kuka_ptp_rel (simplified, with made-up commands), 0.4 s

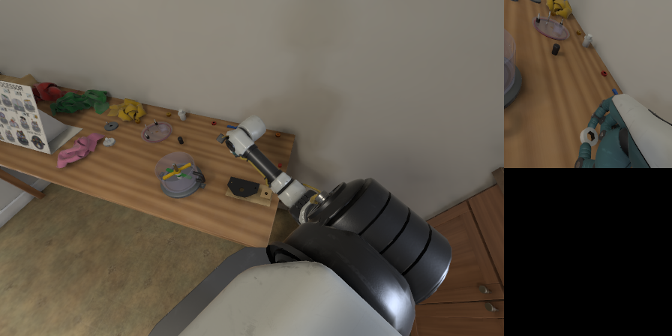R joints 11 25 98 20 -71 22, 505 -372 80, 3 12 -99, 96 -27 0, 11, tips 17 28 106, 18 65 108, 6 45 64, -10 42 58, -22 41 52. Torso joints 456. Base. Head -43 53. Camera 45 -56 690, 44 -41 -80, -68 -73 0

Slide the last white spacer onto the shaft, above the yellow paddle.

PTP_REL {A1 6.64, A2 -8.80, A3 -0.50, A4 1.87, A5 -6.42, A6 -16.16}
GRIP(0.0)
